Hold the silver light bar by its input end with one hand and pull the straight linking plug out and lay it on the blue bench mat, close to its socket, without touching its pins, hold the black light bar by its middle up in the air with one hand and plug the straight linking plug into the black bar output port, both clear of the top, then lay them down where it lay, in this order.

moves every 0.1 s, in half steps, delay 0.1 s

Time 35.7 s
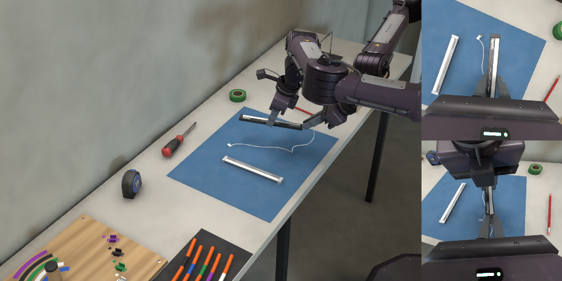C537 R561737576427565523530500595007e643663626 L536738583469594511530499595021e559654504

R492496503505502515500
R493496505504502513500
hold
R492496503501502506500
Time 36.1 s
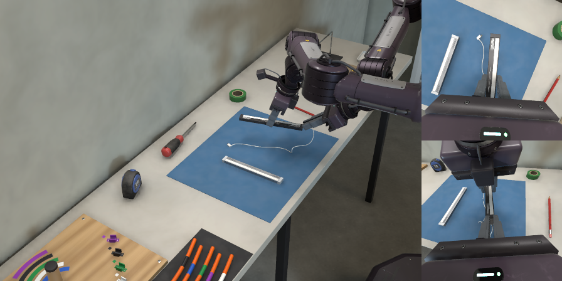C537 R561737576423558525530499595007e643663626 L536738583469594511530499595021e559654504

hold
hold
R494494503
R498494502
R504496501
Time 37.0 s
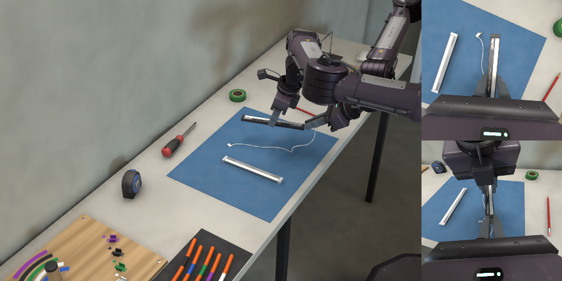C537 R562737576421556526531500595007e643663626 L537738583471595510531499595021e559654505

hold
hold
R504498499500500500521
hold
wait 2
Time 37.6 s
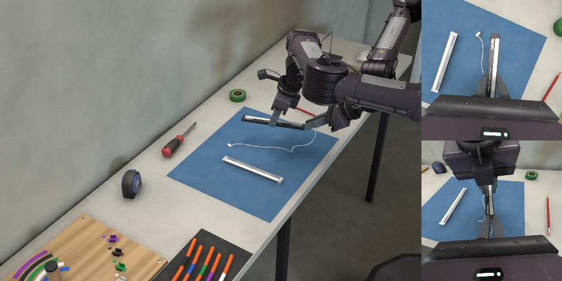C537 R563737576421556526531500595008e643663626 L537738583471595510531499595021e559654505

hold
hold
R504494497
R506488497
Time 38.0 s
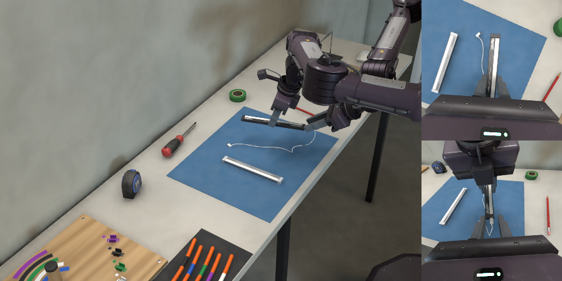C537 R563737576421556526531500595028e643663626 L537738583471595510531499595021e559654505

R510480500
R515470503e510492508
R518464509 L503500504498506500500
R517464517 L502502510498516498500
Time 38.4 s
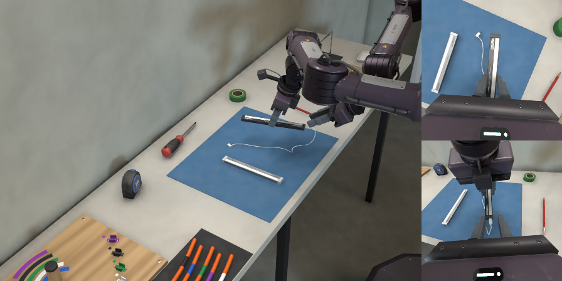C537 R565732576421556526531500595028e645663628 L537738583471595510531499595021e559654504

R518470523 L498506523497530496500
R517474527 L497512537495548495500
R515478526 L498516545495562495500
R511486518 L496516547497566494500
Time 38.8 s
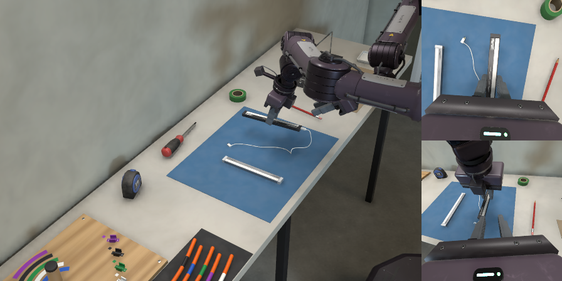C537 R569725582421556526531500595028e651660632 L536741589478596514557501582021e561655508

R508492509 L494514548501568496500
L495516550504570497500
L497516549504570499500
L497518549507570503500
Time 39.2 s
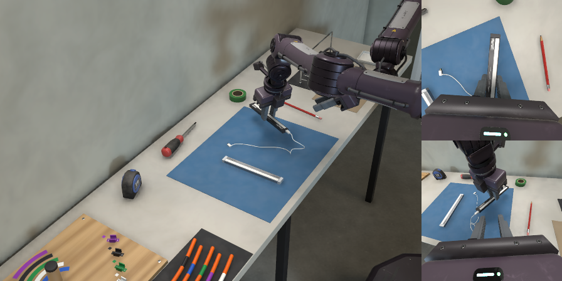C537 R570724584421556526531500595028e654658634 L535745601491597523591499541021e564657516

L496522543509562502500
L498530533509550502500
L500532522507536503500
L502532510505518503500
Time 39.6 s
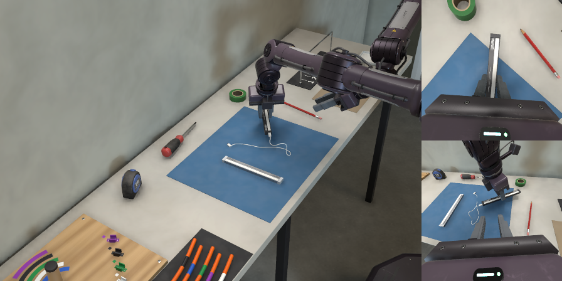C537 R570724584421556526531500595028e654658634 L534751610501595530600499499021e572662526

L502526502502506502500
L501518496
L503510495
hold
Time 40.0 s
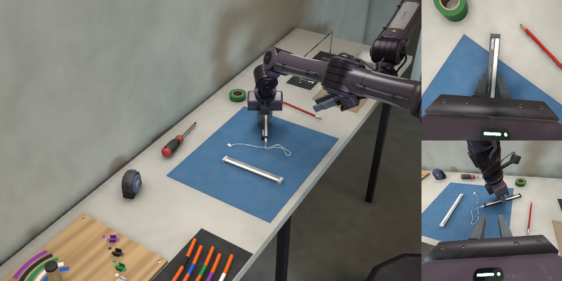C537 R570724584421556526531500595028e654658634 L533757612502595531600500493021e576667530

hold
hold
hold
L505500495500500500521
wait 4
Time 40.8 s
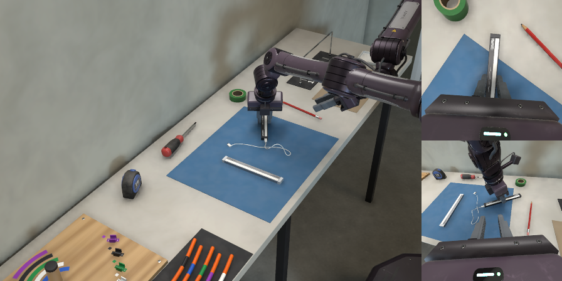C537 R570724584421556526531500595028e654658634 L534757612502595531600500493028e576668530

hold
R500498498 L501496496
L501484494
L503468493
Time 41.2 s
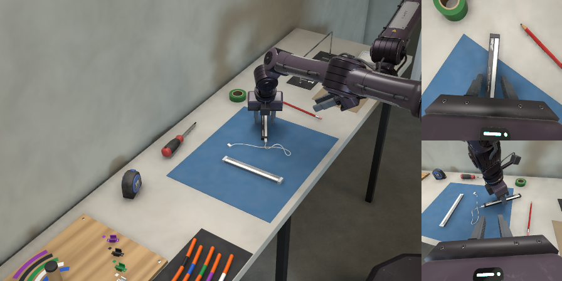C537 R570724584421556526531500595028e654658634 L533757612502595530600500493042e576668530

L502444487
L503426481
L500418476
L501422473
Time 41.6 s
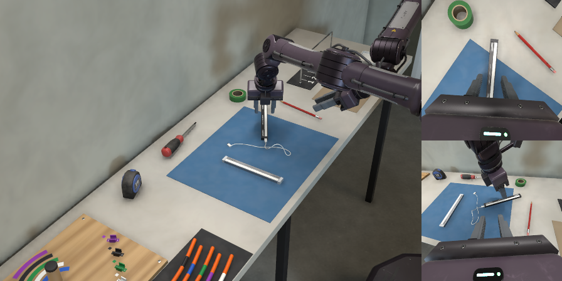C537 R570724584421556526531500595028e654658634 L533743610502595531600500493042e571659525

L500440478
L501462484
L502482491
hold
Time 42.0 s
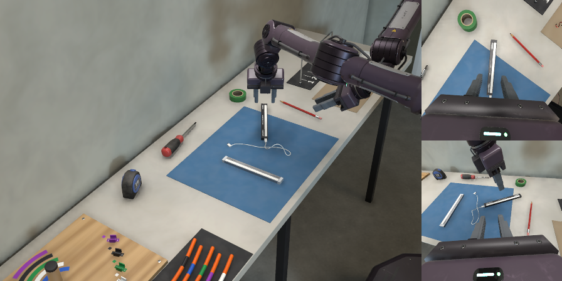C537 R570724584421556526531500595028e654658634 L533732606502595531600500493042e567650518

hold
hold
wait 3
L503498495
hold
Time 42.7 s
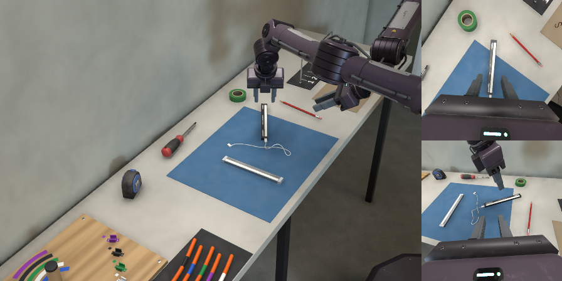C537 R570724584421556526531500595028e654658634 L533732606502595531600500493042e567650518

hold
hold
hold
hold
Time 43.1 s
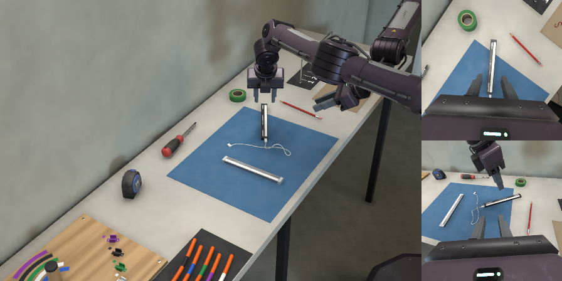C537 R570724584421556526531500595028e654658634 L533732606502595531600500493042e566650518

hold
hold
hold
hold
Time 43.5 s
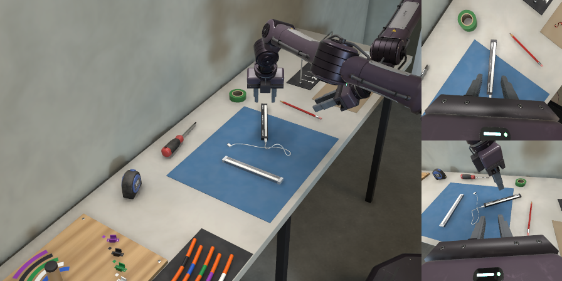C537 R570724584421556526531500595028e654658634 L533732606502595531600500493042e566650518

done
